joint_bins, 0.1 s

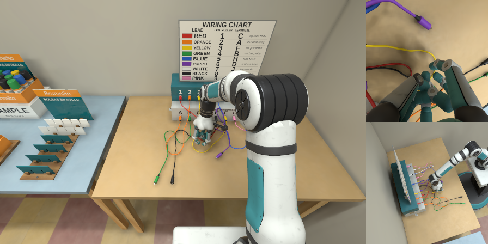R joints -8 30 98 6 63 -87, 558 93 894, -21 7 -98, -2 100 7, 23, tips 0 25 106, 21 -7 147, 13 18 146, 5 -11 125, 23 9 79. Torso joints 608. Base. Head 0 45. Camera 24 188 1557, 71 0 -71, 0 -100 0

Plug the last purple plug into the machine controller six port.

132 125 132 129 126 133 50 128 128 128 128 128 128 128 128 128 128 128 128 128 128 128 128 128 128 128 128 128
